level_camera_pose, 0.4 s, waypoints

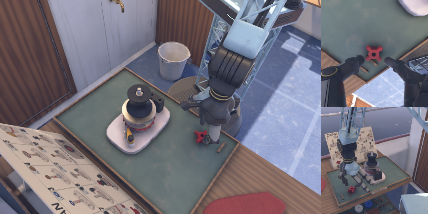R 190 622 396, 1 100 1, -8 -1 100, 45, tips 0 -35 175, 30 125 157, 0 33 178, -30 123 159. Camera 699, 5 79 61, 100 -7 0
R548656349501600501492499600045t500500500i500500500m500500500r500500500

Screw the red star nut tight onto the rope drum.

R546660348501600501492499600046r500502498
